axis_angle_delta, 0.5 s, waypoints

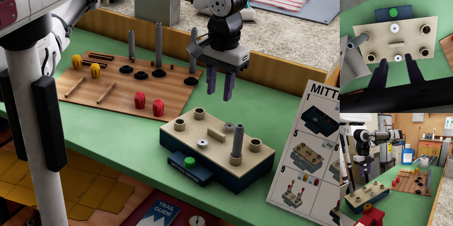R 529 -324 196, 0 -1 -100, 22 98 -1, 35. Base. Camera -363 -627 768, 75 36 -56, 45 -90 2

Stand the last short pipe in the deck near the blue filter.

position: 12.6 15.7 -1.2; rotation: 0.01 0.00 1.00 9.9
base: 0.0 0.0 0.0
